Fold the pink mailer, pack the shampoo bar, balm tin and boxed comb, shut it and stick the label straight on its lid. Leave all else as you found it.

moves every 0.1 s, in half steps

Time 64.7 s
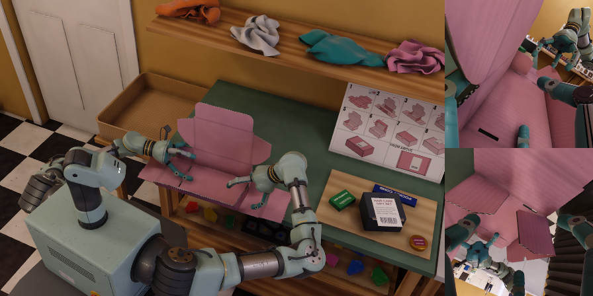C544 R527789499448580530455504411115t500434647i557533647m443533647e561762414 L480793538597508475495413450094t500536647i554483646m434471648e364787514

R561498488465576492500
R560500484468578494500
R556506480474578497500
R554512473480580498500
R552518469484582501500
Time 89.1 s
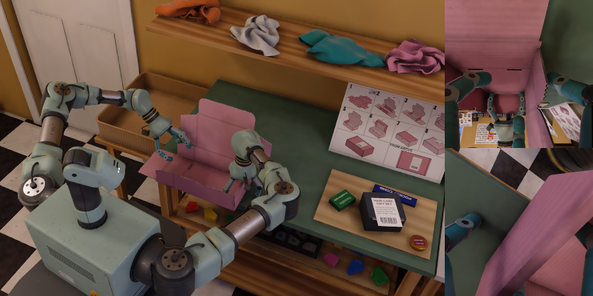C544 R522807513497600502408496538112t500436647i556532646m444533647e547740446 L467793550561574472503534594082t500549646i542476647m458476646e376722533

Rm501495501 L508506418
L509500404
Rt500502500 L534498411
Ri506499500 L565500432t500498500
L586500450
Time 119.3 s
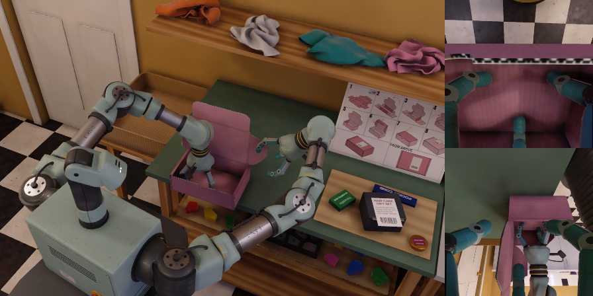C544 R546771516443579524430469435081t500451647i542524647m458524646e553738438 L487806523501600500401501487082t500550646i542476646m458477646e424716524

L494520499m500498501
Lt500498500i501499501
R496498499
Lt500497501m500497502
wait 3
L496522497
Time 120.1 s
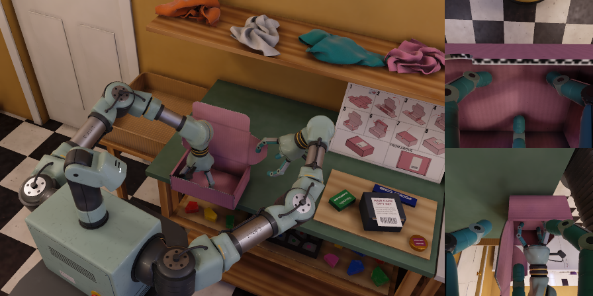C544 R545771516443579524430469435081t500451647i542524647m458524646e553738438 L487806523501600500401501487081t500549647i542476646m458476647e424715524

L496524497i501499501
Lm500497501
Lt500497500
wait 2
R481498513 Lm499496501
R463498524 Lt500496500i501498501
R448498531500498500500
R446498529
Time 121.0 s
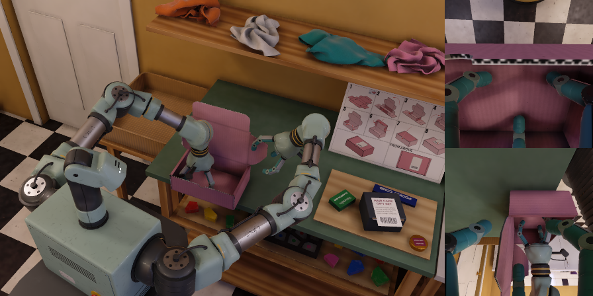C544 R541770519443579523431469435081t500451647i542524647m458524646e551739440 L487806523501600500401501487081t500549647i542476646m458476647e424716524

R451498500
R453500467
R447502446 L496526497
R435504444
R420506461e521520463
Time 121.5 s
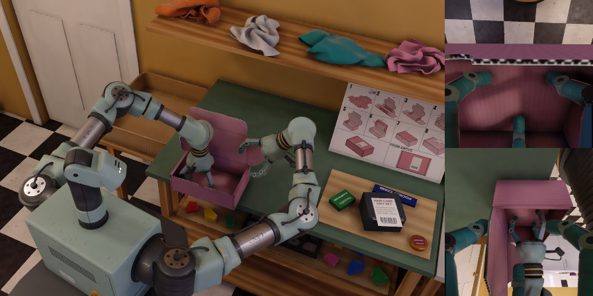C544 R530771514443579524430470435082t500449647i542524647m458524646e556744433 L487806523501600500401501487081t500549646i542476646m458476647e423716524

R410508482t500503500
R408510506t500505500
R413508523t500506500 Lm499495500
R431508536t500506500
R452506540 Lt500495501
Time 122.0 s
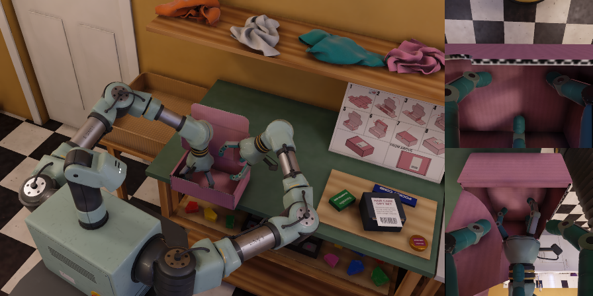C544 R513772514443579524430470435081t500451647i542524647m458524646e555746433 L487806523501600500401501487081t500549646i542475646m458476646e423716524

R473506548t500504500
R489506551t500501500 L496524497m499496501
R499506551
R506506546t500498500 Lt500496500
R509506540t500497500
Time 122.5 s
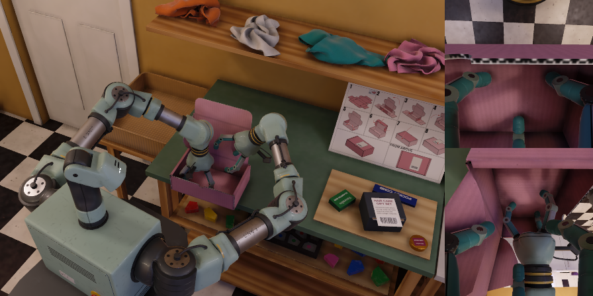C544 R510774523443579523431469435078t500455646i542524647m458524646e549746442 L487806523501600500401500487081t500548647i542475646m458475646e424716524

R507506528t500496500
R498496477t500496500 Lt500497500i501500501
R490486419t500495500
R488478374 Lm499497501
R490478362t500496501 Lm499497502
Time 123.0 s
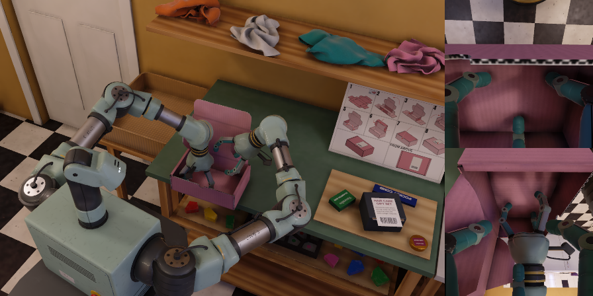C544 R510772516443579524431470435081t500451646i542524647m458524646e553747436 L487806523501600500401501487081t500548647i542475647m458475646e424716524

R492484399 Li501501501
R495490446t500500501
R497496481t500502500 Lt500497500
Li502501501
L496526497
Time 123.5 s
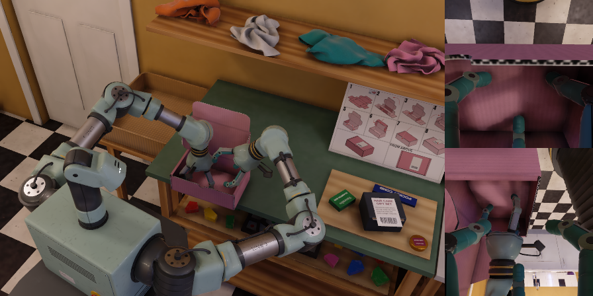C544 R509770503443579524431469435081t500451647i542524647m458524646e559747426 L487806523501600500401501487081t500549647i542475647m458476647e423716524

hold
hold
Lm498496501
R500500502
hold
R500500502
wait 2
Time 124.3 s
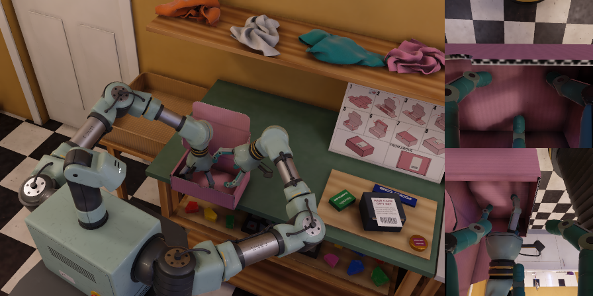C544 R509770503443579523431469435081t500451647i542524647m458524646e559747426 L487806523501600500401501487081t500549647i542476647m458476647e423716524

R517506471483528493500 L494506497
R531512440468558486500 L494486497
R537514419456580482500 L494466497500500500500
R525512417456588482500 L494442497t500501500m497497500
R500508431458592486500 L495404495t500502500i499500499m500501499
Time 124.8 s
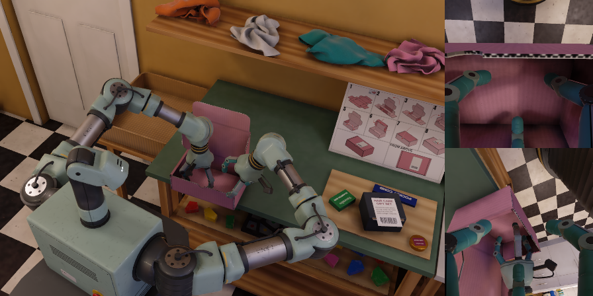C544 R515774493459588525410466473081t500451647i542524647m458524646e565739415 L487802522501600500401501487082t500546647i544476647m456472648e422712524

R475506449463596491500 L489376494t500503500i498500499m501503499
R454504463466598496500 L475372483
R444504472468598498500 L453386467
R439504479472600499500 L424416448498504500500e430426492
R438508485476600500500 L397440439498510498500e407436498
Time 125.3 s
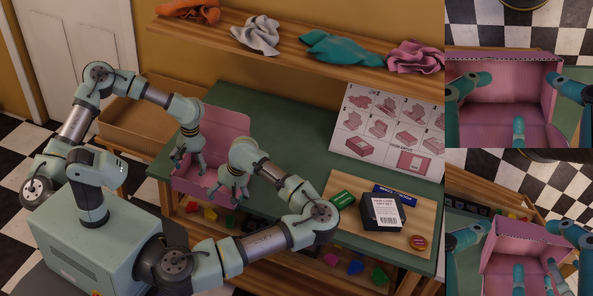C544 R508775484480595523416471546081t500451647i542524647m458524646e564726417 L481779518502600500401502487082t500549647i542476647m457475647e413696521

R436514497483602503500 L375458449499526492500
R435520509491602505500 L366468468500544486500
R434524517495604505500 L359472491503562480500
R433526523497604504500 L359474507504572476500
R435526523499604504500 L355476517505576474500
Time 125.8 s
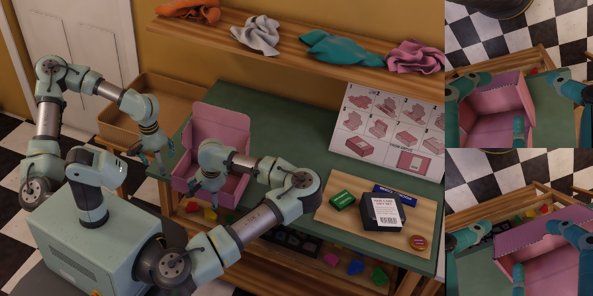C544 R494780487497597524478476594081t500451647i542524647m458524646e554714432 L451771512515599499404514525082t500549647i542476647m457475647e379694525

R435528523501602504500 L353478519507576475500
R443538522501592504500e422478586 L351482518511570473500
R453554522502580502500e431504579 L347486516515564474500
R472580519500556502500 L345490513517556473500
R487596516502532502500 L343494513519552473500
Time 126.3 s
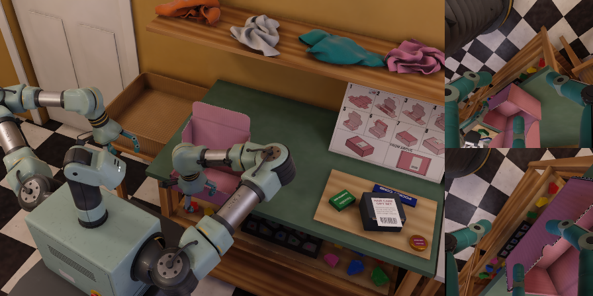C544 R484792492509597522534476591081t500451647i542524647m458524646e539710449 L419768517533594496432527568082t500549647i542476647m457475647e333714515

R501578518502514502500 L343494513521550473500
R509544520 L343494513521550473500
R512516522 L343494515521550473500
R514504527 L341494514521550473500e427610371
R519500542500502500500 L341494516521550473500e451600388
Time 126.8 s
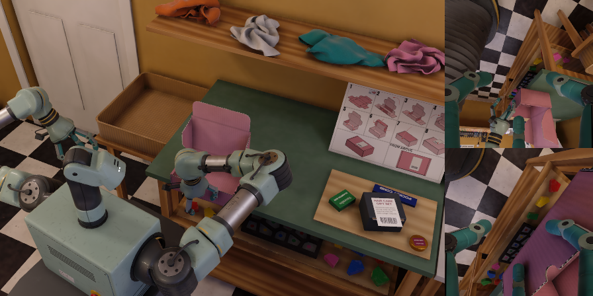C544 R485801497509597522537476590081t500451647i542524647m458524646e538718453 L386767520551586495466525591082t500549647i542476647m457475647e305740486

R524498557 L349494514519548473500
R528498570500504500500 L395496510514536480500
R531498575500504500500 L444496504
R533498575500504500500
R531490566502504500500
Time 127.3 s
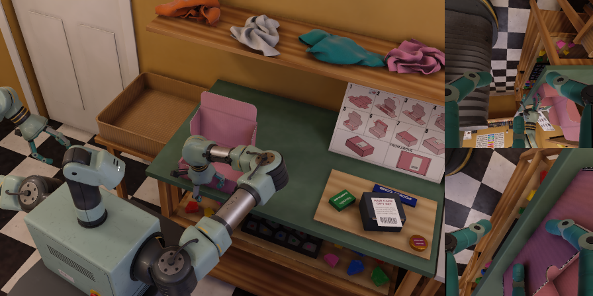C544 R491801511510597521540477589081t500451647i542524647m458524646e537721455 L369766521559580491487520597082t500549647i542476647m457475647e301750473

R512458526
R493420483502500498500
R493392460500488498500
R509390461497474495500e519434463
R538412466491448492500e536472456
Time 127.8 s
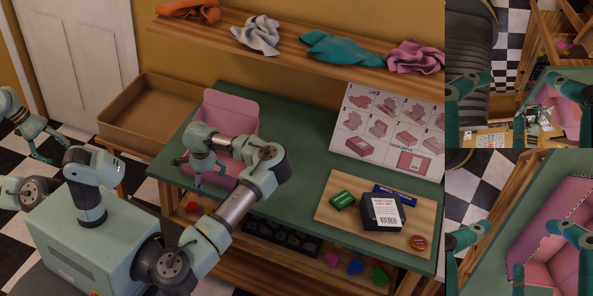C544 R493784510510597522532476592081t500451647i542524647m458524646e537711452 L369766521558581491487520597082t500549647i542476647m457475647e301750473

R562442470488426490500e550502450
R579464469484408489500e558522445
R585474468484400487500e556530447
R587476467484396487500
R587478467484394485500
